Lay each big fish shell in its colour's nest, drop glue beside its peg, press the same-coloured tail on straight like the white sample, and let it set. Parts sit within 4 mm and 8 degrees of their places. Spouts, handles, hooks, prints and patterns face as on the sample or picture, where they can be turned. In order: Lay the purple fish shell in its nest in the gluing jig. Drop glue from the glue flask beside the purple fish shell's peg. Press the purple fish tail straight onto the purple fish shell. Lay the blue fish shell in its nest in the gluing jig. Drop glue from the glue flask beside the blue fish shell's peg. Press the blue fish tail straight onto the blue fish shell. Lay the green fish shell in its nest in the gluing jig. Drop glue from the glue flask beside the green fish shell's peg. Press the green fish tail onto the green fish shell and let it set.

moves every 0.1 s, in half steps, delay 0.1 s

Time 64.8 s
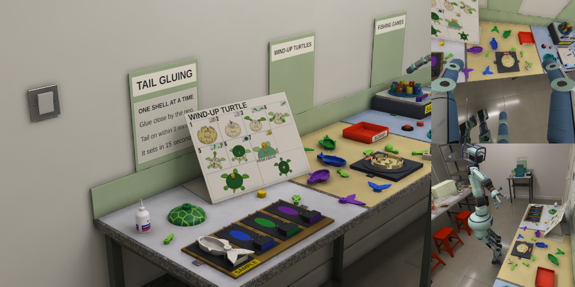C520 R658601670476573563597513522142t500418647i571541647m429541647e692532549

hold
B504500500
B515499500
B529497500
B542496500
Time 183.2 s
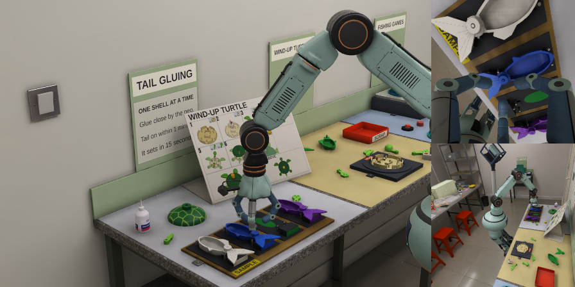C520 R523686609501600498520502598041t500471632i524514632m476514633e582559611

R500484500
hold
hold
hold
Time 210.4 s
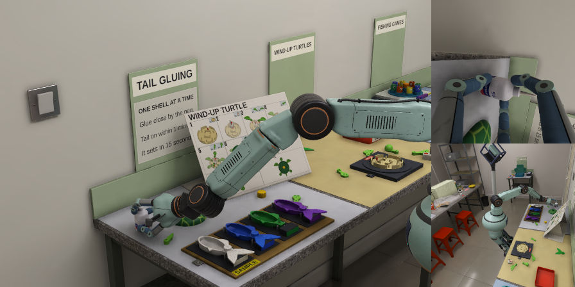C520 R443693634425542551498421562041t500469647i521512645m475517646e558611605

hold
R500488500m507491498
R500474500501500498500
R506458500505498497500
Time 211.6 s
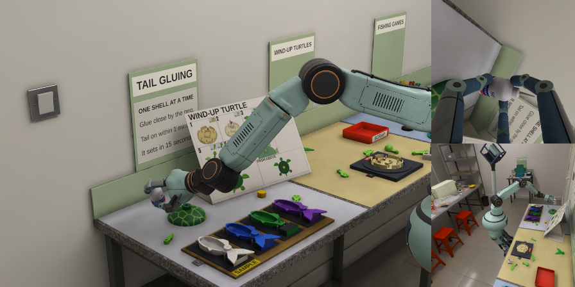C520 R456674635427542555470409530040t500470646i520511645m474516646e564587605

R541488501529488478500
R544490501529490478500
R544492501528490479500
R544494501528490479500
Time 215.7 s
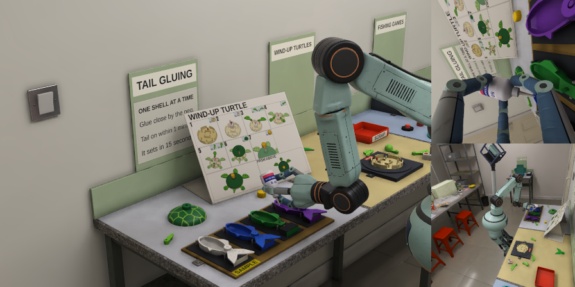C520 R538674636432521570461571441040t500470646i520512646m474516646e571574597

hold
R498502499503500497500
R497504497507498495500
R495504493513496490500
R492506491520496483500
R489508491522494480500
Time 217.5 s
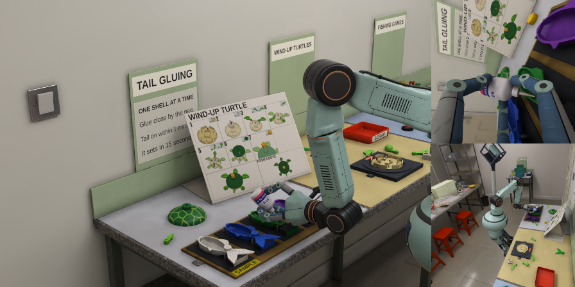C520 R534684631431517570497596473040t500470646i520512646m474516646e564588591

R500510500
hold
R500500500
R500490500
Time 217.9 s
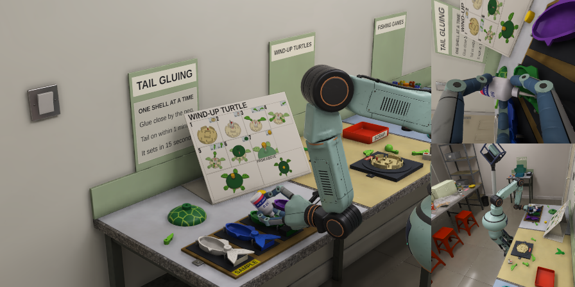C520 R534686631431517570496596473040t500470646i520512646m474516646e564589591

R500480500
R502472501499500502500
R503468503496502505500
R506474505491502511500
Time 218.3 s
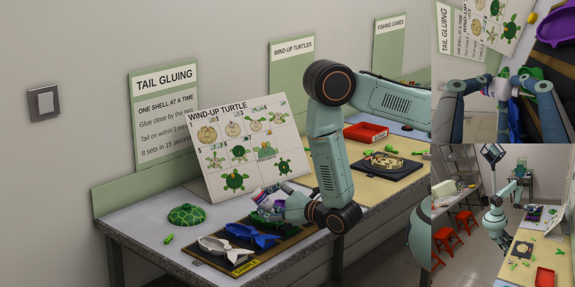C520 R534683631431517570496596473040t500470646i520512646m474516646e565585592

R508480506484504515500
R506482508480506520500
R508484509479506522500
R508486509478506523500
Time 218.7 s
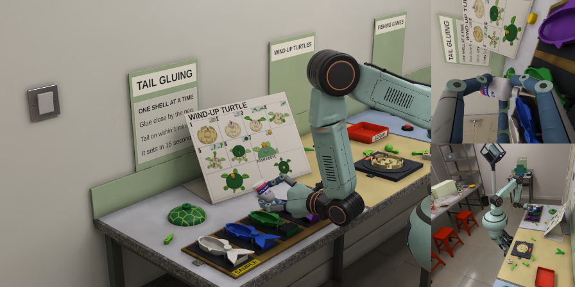C520 R535677633431517571483590461040t500470646i520512646m474516646e568580594

R511488509476506525500
R511490509479504522500
R506492508482504518500
R505494507484504515500
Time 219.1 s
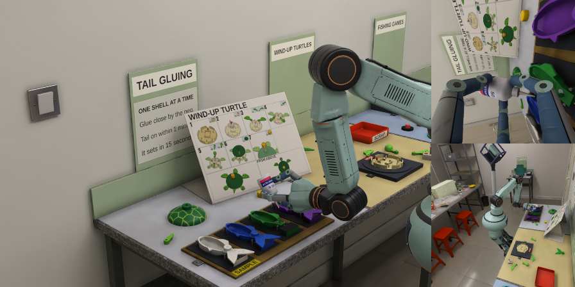C520 R537675635431518570467579448040t500470646i520512646m474516646e569577596

R506496505490504512500
R505496504494502508500
R502498501496500505500
hold
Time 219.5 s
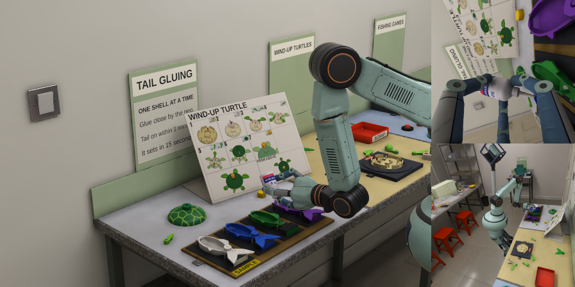C520 R538674636431517570460571443040t500470646i520512646m474516646e569577596

hold
hold
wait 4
R497500500496502502500
R490500499492504506500
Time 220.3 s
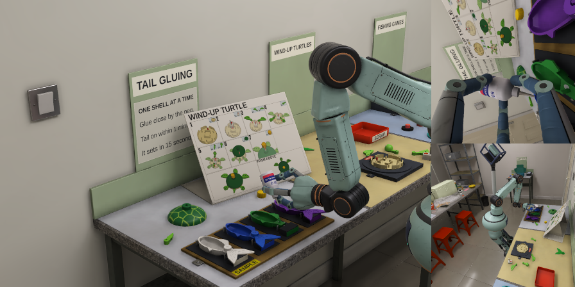C520 R538674636431517570459571442040t500470646i520512646m474516646e569577596

R482500500488504511500
R472500499481506516500
R466498500476508519500
R462498499473508522500
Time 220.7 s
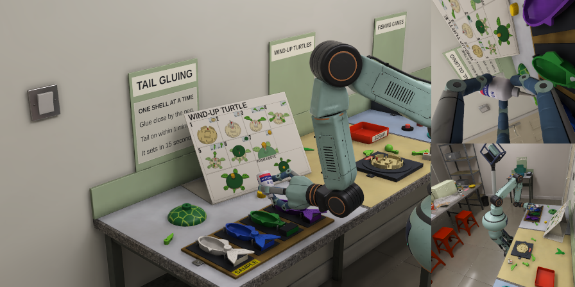C520 R533674636432519571450559437040t500470646i520512646m474516646e570575597

R459498499473510522500
R460498500472510521500
R462498499472508521500
R462498499472508521500
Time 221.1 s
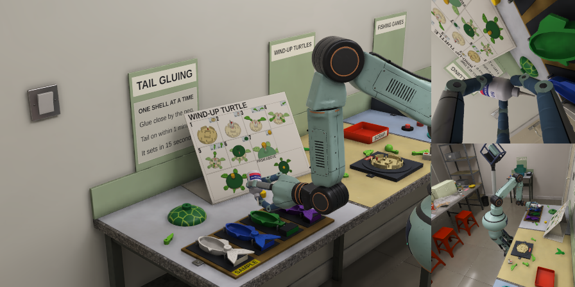C520 R525674636434523572437536431040t500470646i520512646m474515646e571573598

R459496499471510522500
R460496500472510521500
R460498500472508521500
R459498499472508521500
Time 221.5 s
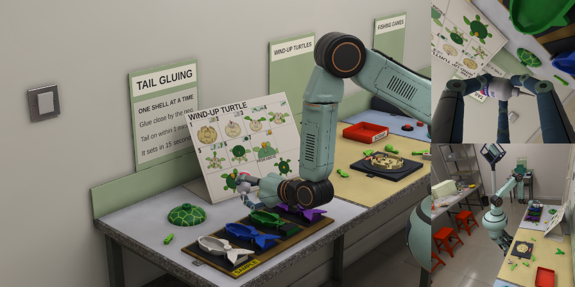C520 R516673636436527571428510431040t500470646i520512646m474515646e572571599

R457496501472510521500
R459496499473510522500
R459498499472508524500
R460498500472508521500
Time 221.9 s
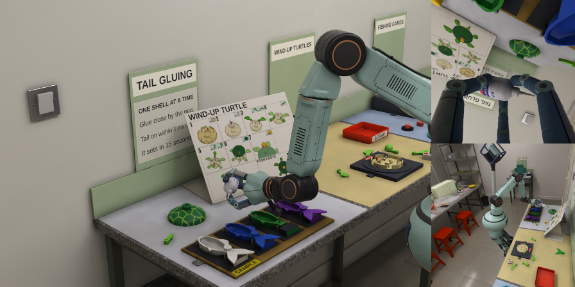C520 R507673635436531570424484437040t500470646i520512646m474515646e572571600

R459496502472508521500
R457496501472510521500
R456498499472510521500
R457496498472508521500
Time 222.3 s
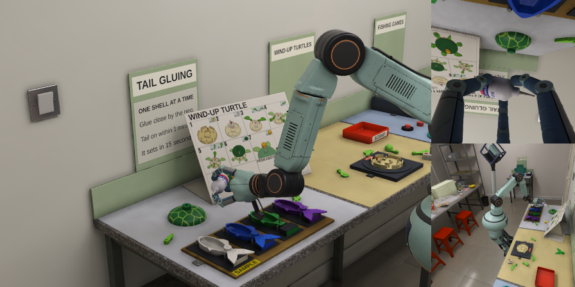C520 R497673636436536568424459449040t500470646i520512646m474515646e572571602

R459496499472508521500
R457496501473508522500
R456496499472510524500
R456496499471510522500
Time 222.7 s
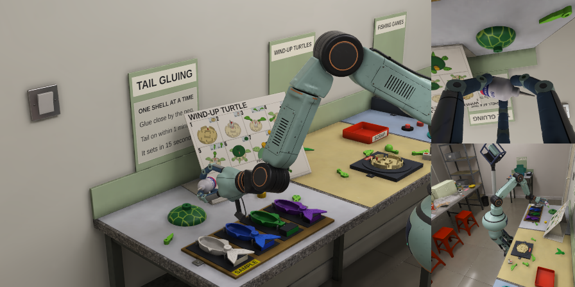C520 R488672635434539564430438465040t500470646i520512646m474515646e571572603

R456496499472508521500
R457496501472508521500
R457496501472508521500
R456498499472508521500
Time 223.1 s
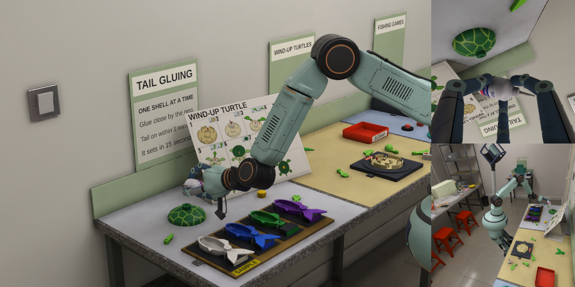C520 R478671635432542561439422486040t500470646i520512646m474515646e570574604

R457498501472510521500
R457498501472510521500
R457498501472508521500
R457500501472508521500
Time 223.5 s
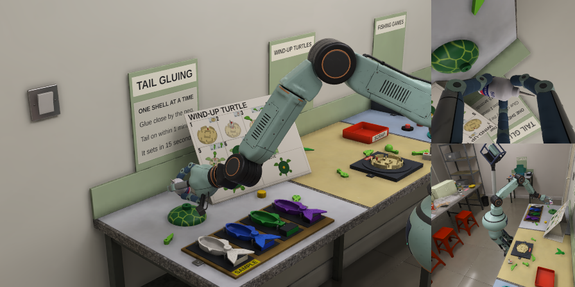C520 R468671635430543557452412508040t500470646i520512646m474515646e568578606

R459502499472510521500
R459504499470510519500
R459506499470510519500
R460508500472510521500
